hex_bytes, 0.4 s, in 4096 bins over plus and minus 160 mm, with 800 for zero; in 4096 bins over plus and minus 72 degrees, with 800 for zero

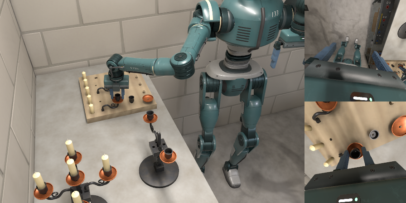R -181 821 1056, -7 99 16, 100 6 5, 39. L 477 523 850, 0 100 0, -99 0 -10, 110. Base. Camera 1780, -1 63 78, 100 2 0

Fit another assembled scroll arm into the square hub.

7FB806802800800800FFF800800800800800800000800800800
